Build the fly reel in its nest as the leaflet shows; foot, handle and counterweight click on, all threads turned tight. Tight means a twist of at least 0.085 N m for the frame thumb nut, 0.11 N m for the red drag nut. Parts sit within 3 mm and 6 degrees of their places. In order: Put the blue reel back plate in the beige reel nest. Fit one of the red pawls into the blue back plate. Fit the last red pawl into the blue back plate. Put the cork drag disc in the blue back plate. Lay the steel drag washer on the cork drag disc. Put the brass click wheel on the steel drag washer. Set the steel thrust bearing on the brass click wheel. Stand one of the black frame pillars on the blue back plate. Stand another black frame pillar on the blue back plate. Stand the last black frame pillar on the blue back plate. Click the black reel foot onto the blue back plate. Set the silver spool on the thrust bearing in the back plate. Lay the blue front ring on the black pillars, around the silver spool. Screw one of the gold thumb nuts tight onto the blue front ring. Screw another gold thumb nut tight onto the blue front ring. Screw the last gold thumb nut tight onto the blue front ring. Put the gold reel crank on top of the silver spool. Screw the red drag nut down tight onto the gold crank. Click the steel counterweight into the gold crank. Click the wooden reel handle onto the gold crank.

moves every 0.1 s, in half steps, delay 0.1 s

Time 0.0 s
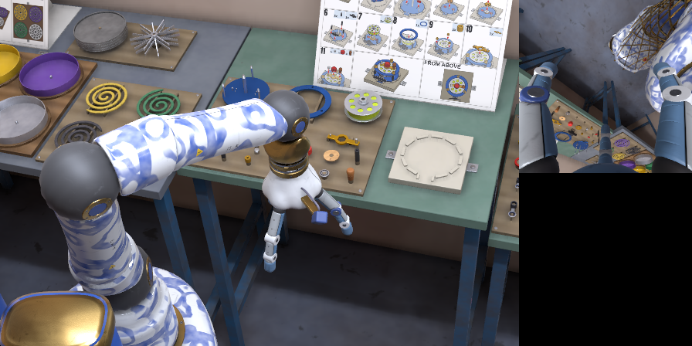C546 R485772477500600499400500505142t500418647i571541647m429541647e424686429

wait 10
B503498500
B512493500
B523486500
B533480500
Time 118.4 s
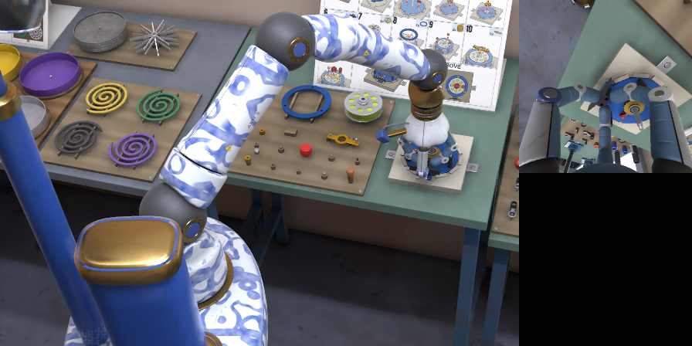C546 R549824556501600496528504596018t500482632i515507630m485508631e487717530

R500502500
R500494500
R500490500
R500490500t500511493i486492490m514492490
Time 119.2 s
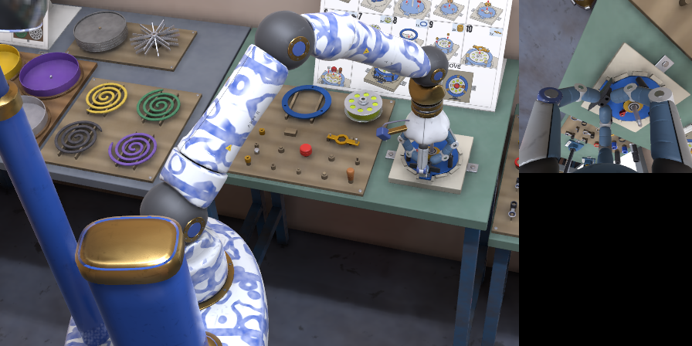C546 R549823556500600496528504596018t500483632i514508631m485508631e487716529

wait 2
R498500500500498500500
R498502500500496498500
R500502500500496498500
R500502500
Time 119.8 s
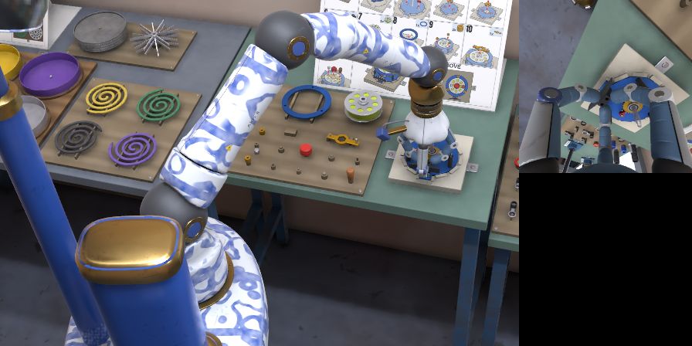C546 R549823556500600496527504596018t500483632i514508631m485508631e486716529

R500506500500498500500
R500508500
R500510498
R500510500
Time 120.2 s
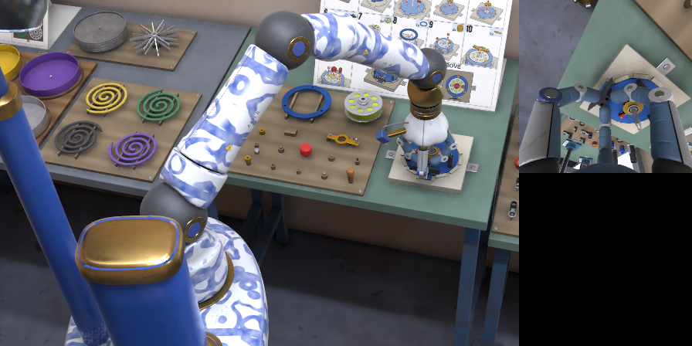C546 R549824556501600496525504597018t500483632i514508631m485508631e487716529

R500512500i489493492m513493491
R500516500t500510494i487492491m514493490
Rt500509495i488492492m513493491
Rt500508496i489493493m512494492
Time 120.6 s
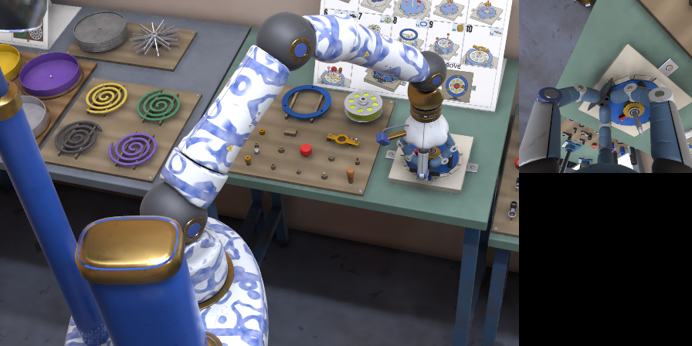C546 R549826556501600496525504597018t500483632i514508631m485508631e487717530

Rt500508495i489492492m513493491
Rt500510495i487491491m514492490
R498502498t500512493i485490488m517491487
R498504498
R498508500
R500512500t500511493
R500516500
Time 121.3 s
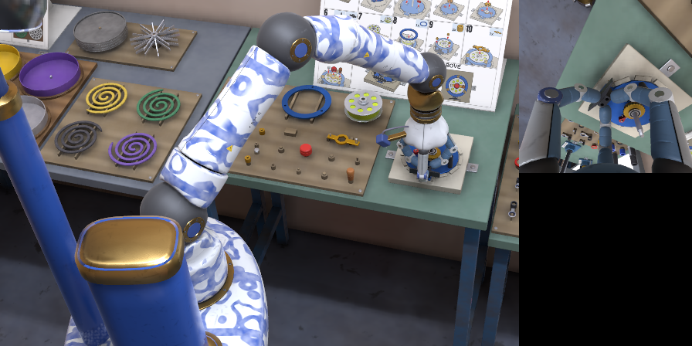C546 R549826556501600496525504597018t500483632i514508631m485509631e487717530

R500518500
R498520500t500512493i484491489m516491489
R498520500
R498520498
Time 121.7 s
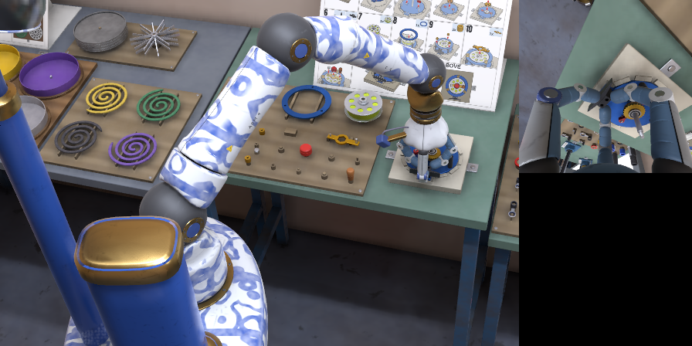C546 R549827556502600496525503597018t500483631i515508630m485508631e488717530

R498520498
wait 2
R498510498
R498502498
R498498498
R498496498
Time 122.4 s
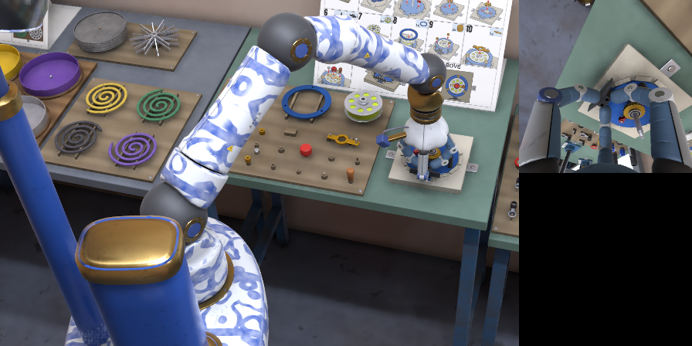C546 R549827556501600496525504597018t500483631i514508631m485509631e487717530

R498494500
R500494500
hold
Rm517490487
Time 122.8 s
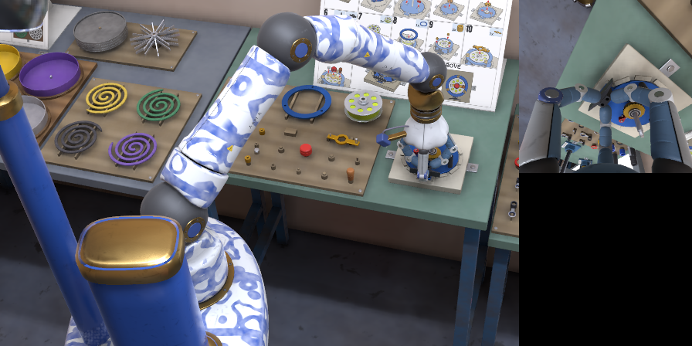C546 R549826556501600496525504597018t500484632i514509632m485509632e487717530

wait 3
R498500498t500506496i492495494m509495494
R498502500t500501500i499500500m501500500
Rt500499500i501500500m499500500
Rt500498500i502501500m498501500
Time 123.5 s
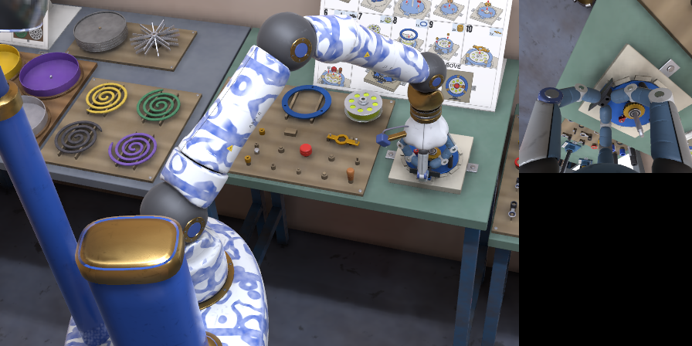C546 R549826556501600496525504597018t500483632i514509632m485510632e487717530

R500500500t500497500i502501500m498501500
Rt500497500i503501500m498501500
Rm498501500
R500498500t500498500
R500488500
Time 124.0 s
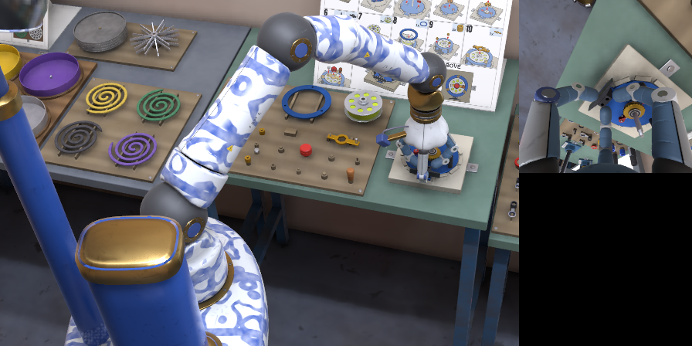C546 R549826556501600496525504597025t500480632i517511632m482511632e487717530

R498472504t500496500i503502500m497501500
R491450515500496500500t500491500i508504500m493504500
R483438533500492500500t500487504i513507505m488507505
R471444556500488500500t500486508i515509511m485509511
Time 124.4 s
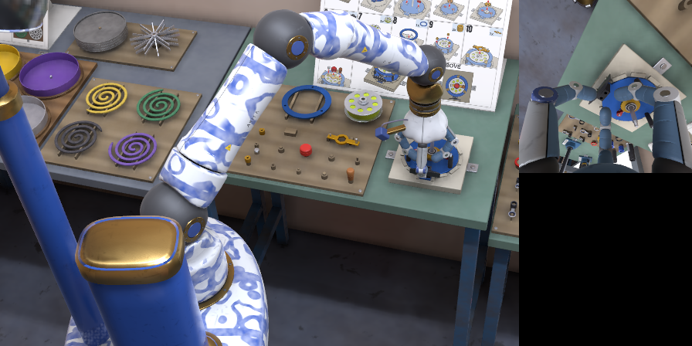C546 R549821557501600496524503597032t500476632i520512632m479512632e485714529

R463460577502484502500t500483513i513508512m487508512
R456478593502478502500t500483511i516509510m484509510
R451492600502476502500t500484506i514508505m486508505
R451500600502478502500
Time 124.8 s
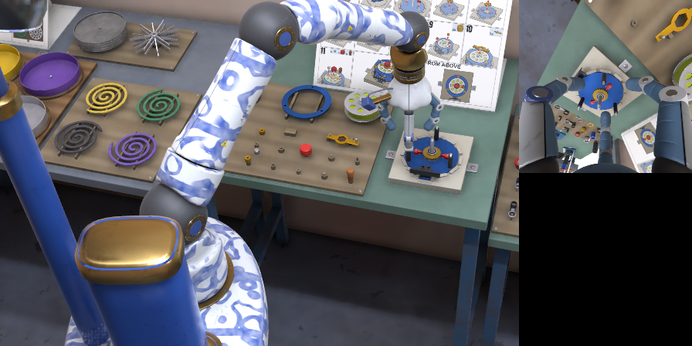C546 R541812572501600497512503599072t500456645i538522644m462522645e480712532

R449502602502478502500e480530544
R451510602504476500500t500497500
R452520598504478500500t500498500
R458536589504480500500
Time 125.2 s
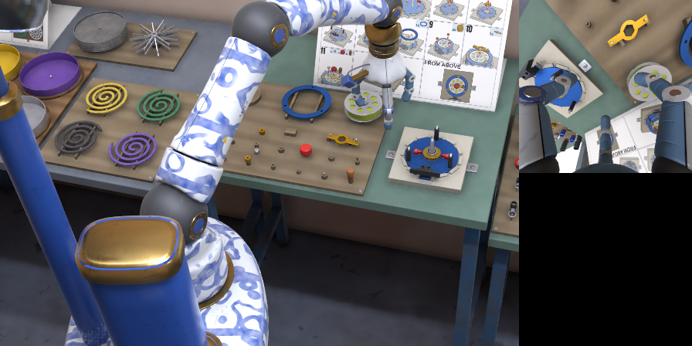C546 R531812593500600498495502600093t500446646i547528646m452528647e476719541

R464544573502482500500
R476538552502488500500
R485524531502494500500
R493512513
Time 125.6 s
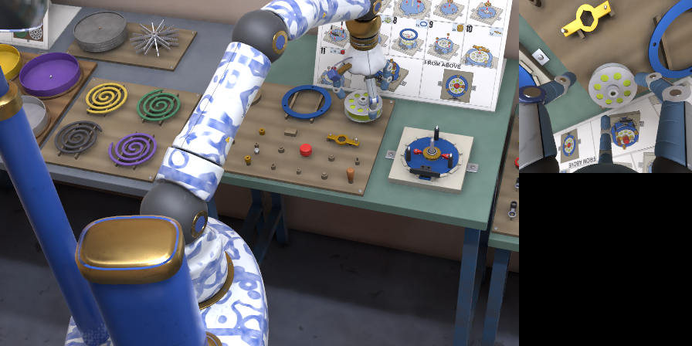C546 R523820609500600499483501599095t500444646i548528646m452528647e475729549

R498504504
hold
hold
hold
hold
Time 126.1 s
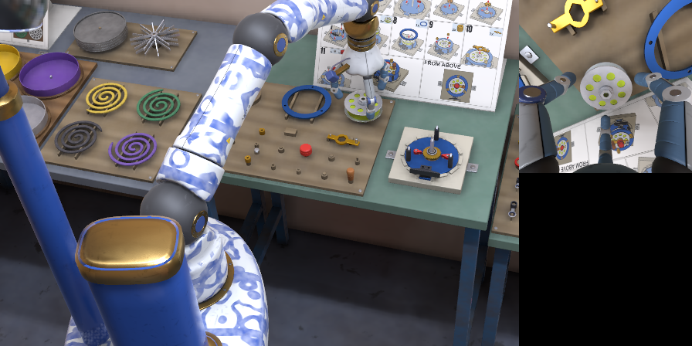C546 R522822610500600500482500598095t500444646i548528646m452528647e475730550

hold
R500504500
R500510500500498500500
R500518500
R500522502t500503500i497498500m502499500
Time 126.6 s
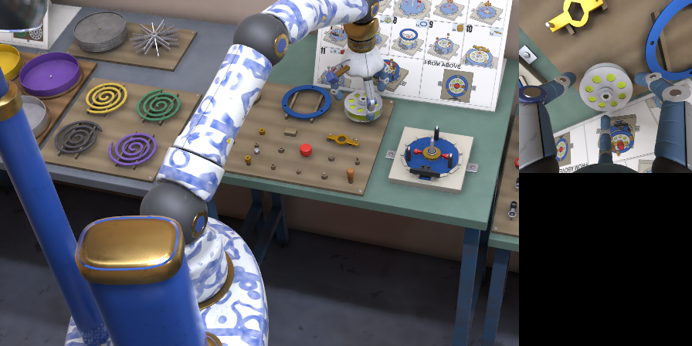C546 R522823610500600500481500598095t500444646i548528646m452528647e475731550

R498520502t500505500i496497500m504498500
R498514500t500505500i496497500
R500508500t500504500i496497500m504498500
Rt500505500i495498500m504497500
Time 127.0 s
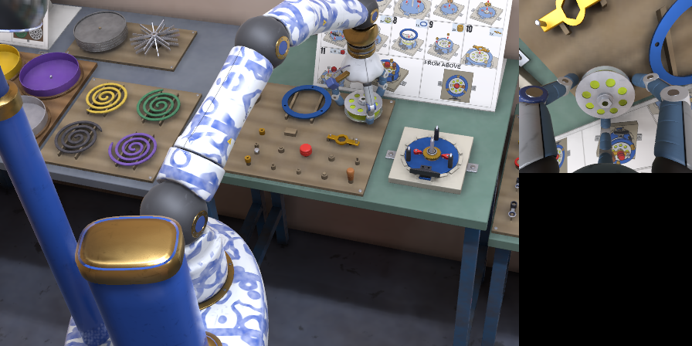C546 R522827611500600500481500598087t500449646i544525646m455526647e476733551

Ri495498500m504497500
Rt500505500i495498500m504497500
Rt500505499i496497498m504498499
Rt500505498i496497497m504498498
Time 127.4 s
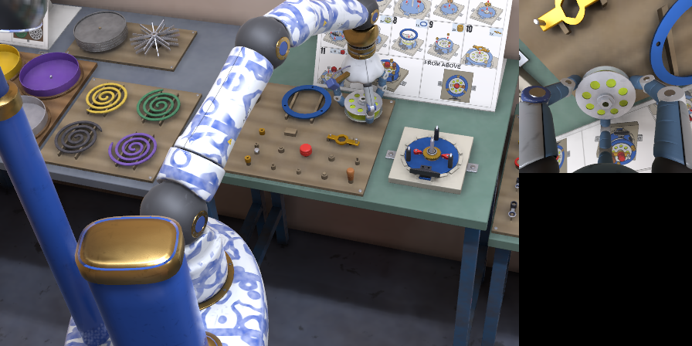C546 R522827611500600500481500598077t500453647i540523646m459524647e476733551

Rt500499500i501500500m504498496
Rt500503500i498498500m502499500
Rt500508500i491495499m508495500
Rt500515497i483490496m513492499
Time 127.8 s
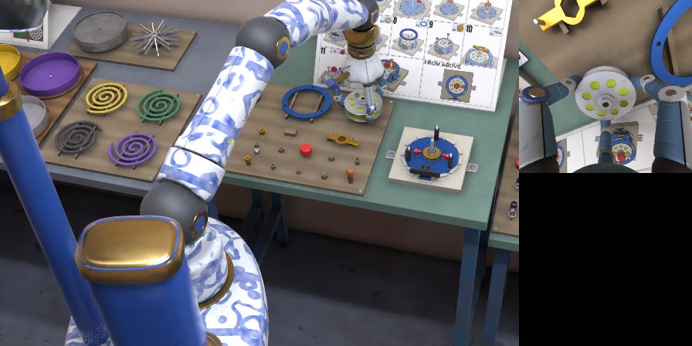C546 R522827611500600500481500598074t500454646i539522646m462522645e476733551

Rt500516497i480489495m518490497
Rm517490496
R500496500i482488495
R500490500
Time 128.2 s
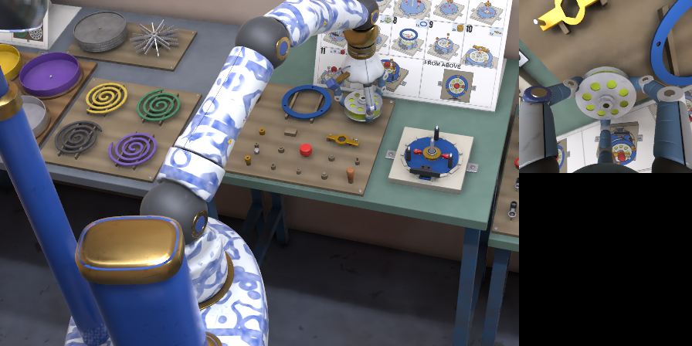C546 R522827611500600500481500598069t500457646i537522645m463521646e476733551

R500480498
R507462489
R518446475
R536440453
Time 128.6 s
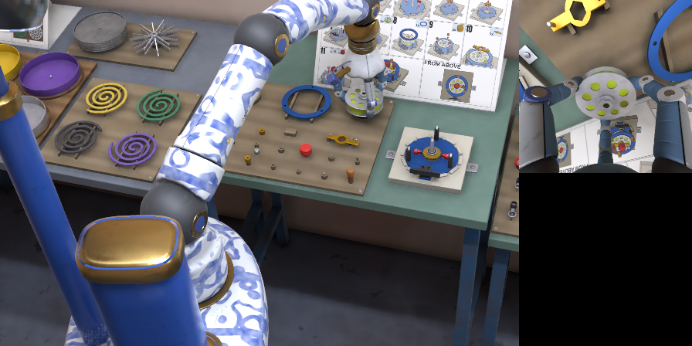C546 R523822609500600500481500598069t500457646i537522645m463521646e476731550

R554446434
R565464417
R570480410
R574492406
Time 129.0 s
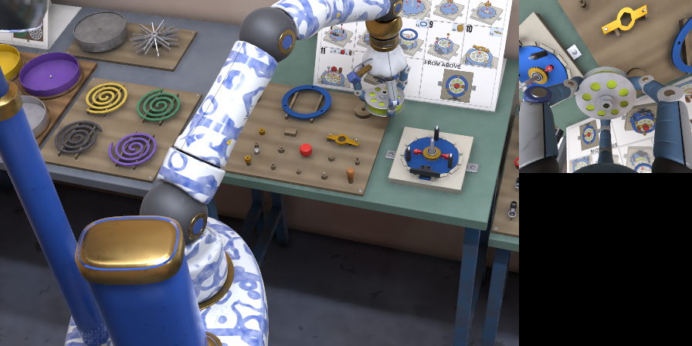C546 R535812595500600500481500598069t500457646i537522645m463521646e479722542

R574496408
R570500414
R561498425m517491496
R543498445
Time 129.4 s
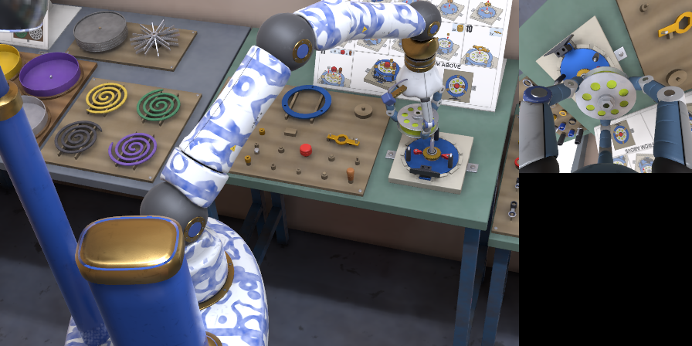C546 R550812577500600500481500598069t500457646i537522645m463521646e487720533

R527500466
R511500485
hold
R500498498
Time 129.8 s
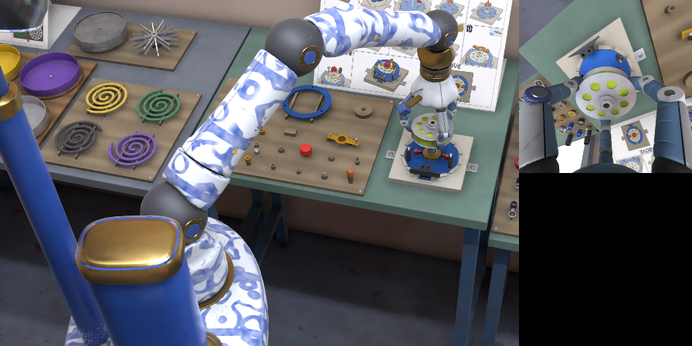C546 R555812571500600500481500598069t500457646i537522645m464521646e490720529

R500498500500502500500
hold
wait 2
R500502498502500498500
R500504498506498497500
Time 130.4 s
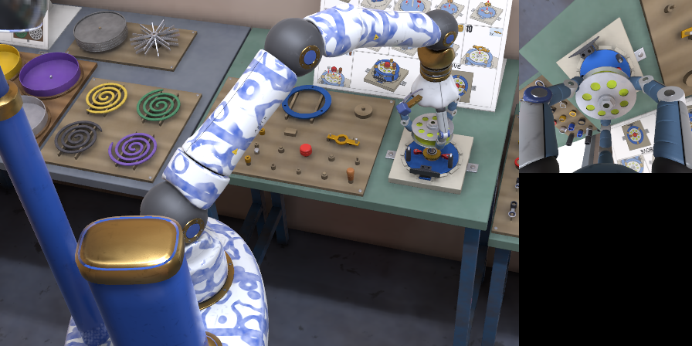C546 R555812571500600500482500598069t500457646i537522645m464521646e490720529

R498506498
R500506498504500498500
R500510500502500500500
R500510500
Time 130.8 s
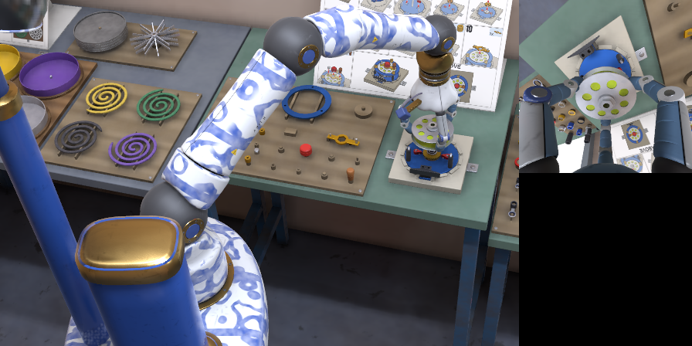C546 R555813570501600504482497598069t500457646i537522645m464521646e490718528

R500510500
R500510500
R500518500
R500526500
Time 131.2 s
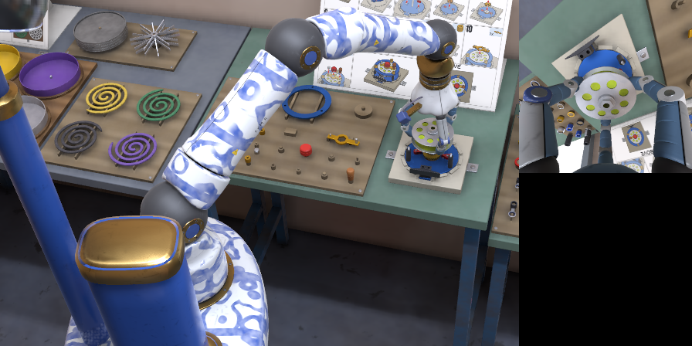C546 R555816570501600504481496598069t500457646i537522645m464521646e490719528

R500532500
R498532500
R500524500
R500512500
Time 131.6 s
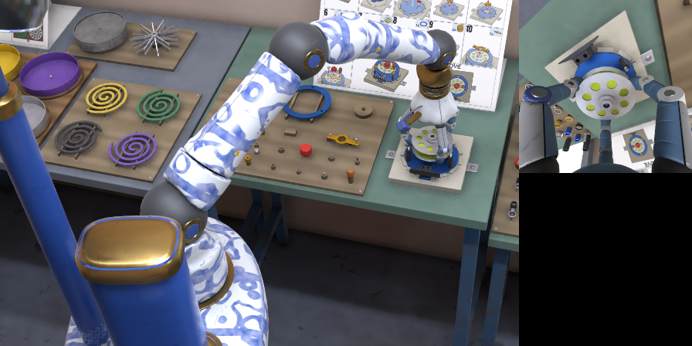C546 R555822570501600504481496598069t500457646i537522645m464521646e492722529

R500504498
hold
R500500500
Rm517492496
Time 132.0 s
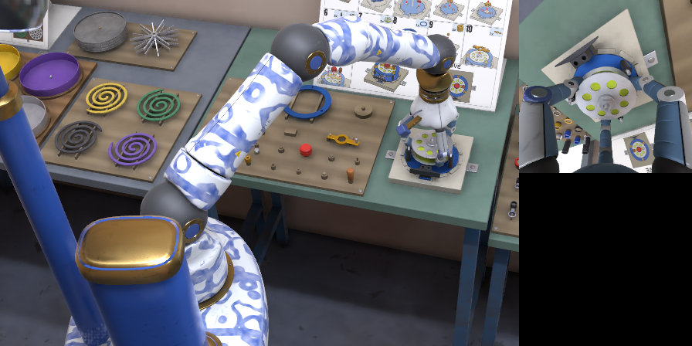C546 R555824570501600504481496598069t500457646i537522645m464522646e492723530

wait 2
Rt500507499i491494498m509495499
R500500500500502500500t500499500i499500500m500499500
Rt500499501i501500501m499500501
Rt500498500i501501501m499500500
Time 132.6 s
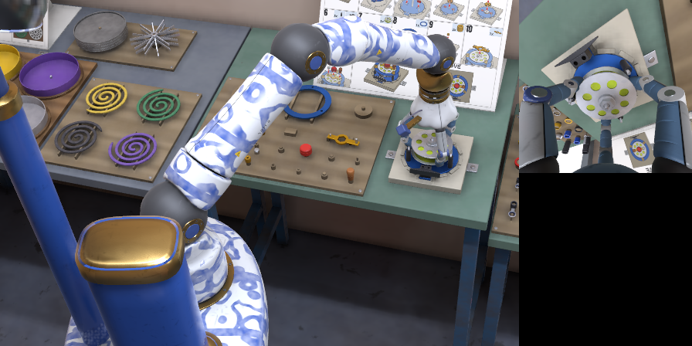C546 R555824570501600504482496598071t500457646i538522645m463522646e492723530

Rt500498500i502501501m498501500
Rt500498500m498501500
Rt500492500i507504500m492504500
Ri506503500m493503500
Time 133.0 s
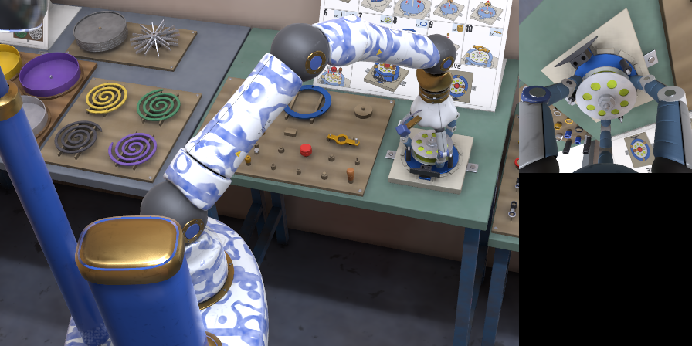C546 R555824570501600504482496598076t500454646i540524646m461523646e492723530

R500498500
R500490500
R498478500m499501500
R498462500
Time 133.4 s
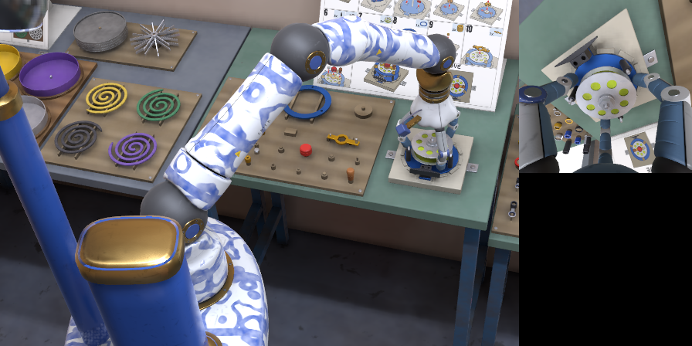C546 R555823570501600504482496598089t500447646i545526646m455526646e492722530

R494454503500498500500t500498500i502501500m498502500
R483462515500494500500t500492500i507504500m493504500
R466476527500492500500t500487500i511507500m488507500
R446488542498488500500t500485500i514508500m486508500
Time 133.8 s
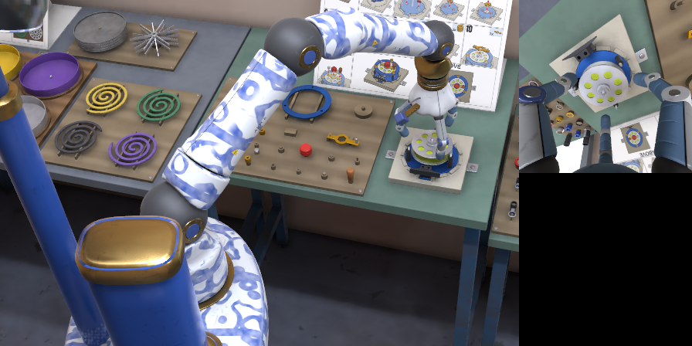C546 R553815571501600504480496598094t500445646i547527647m453528647e490718529

R433496553498484500500
R423500562498480500500
R418500565498478500500e457490531
R418500565498478500500e457494533
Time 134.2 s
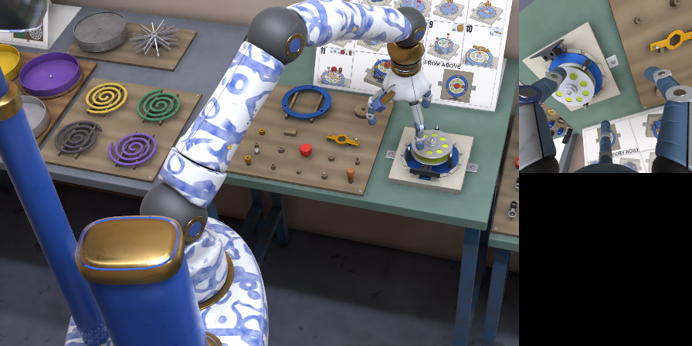C546 R540814582501600503470497595124t500430646i561535647m439535647e483715533

R416504567498480502500
R416508567498480502500
R416514565498478502500
R416520565500478500500
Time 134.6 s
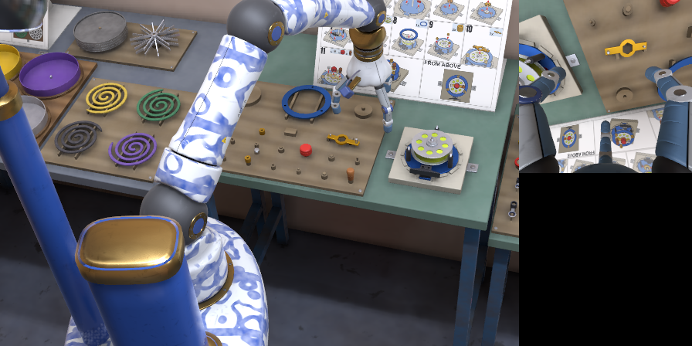C546 R523815595501600502456499590125t500430646i561535647m439535647e474714539

R416526567500480500500
R418528565498480500500
R420528564498480500500
R427524558500482500500
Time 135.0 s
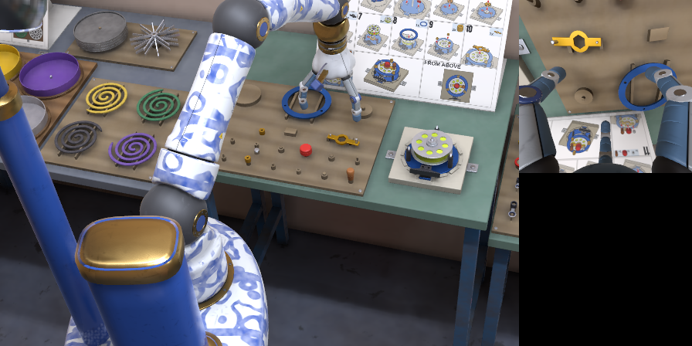C546 R505820609501600500442500582125t500430646i561535647m439535647e468718546

R435520551500484502500
R457516534500488502500
R474510522500492500500
R487504509
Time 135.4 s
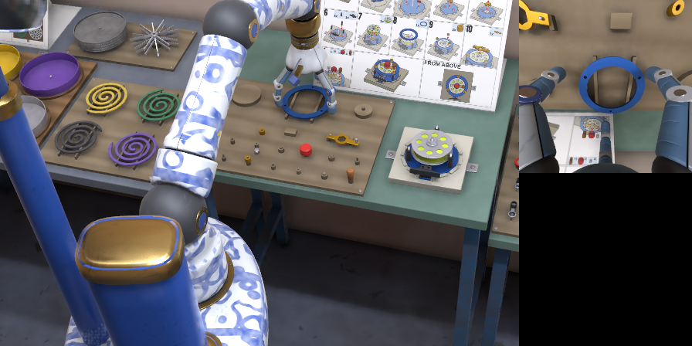C546 R492824619500600499433500575125t500430646i561535647m439535647e463724552

hold
hold
hold
hold
hold
